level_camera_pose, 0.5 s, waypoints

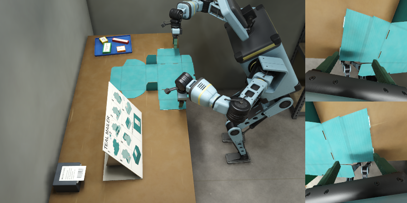R 107 1261 1687, -4 95 -31, -2 31 95, 90. L 111 1260 1183, -4 94 32, -1 -33 95, 90. Base. Camera 1323, -3 74 68, 100 4 0
R527815672496595469498531595090 L528815546496594532499467595090 B500500500

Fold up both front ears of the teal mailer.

R531818676500594466499534594090 L532818541500594535498465594090
